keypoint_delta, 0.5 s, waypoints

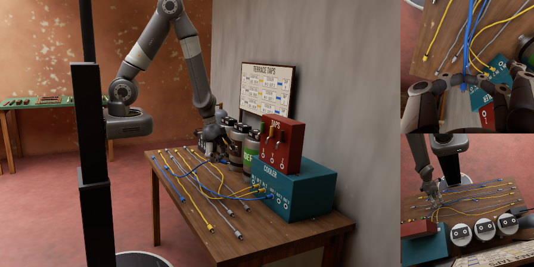R 99 472 1205, 28 96 -7, 59 -11 80, 0, tips 0 -19 159, 30 94 176, 0 3 161, -30 95 176. Base. Camera 696, 0 28 96, 100 -2 0

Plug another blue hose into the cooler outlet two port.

R581445418516498531502496538t500520487i500500500m500473477r500500500 B500500500
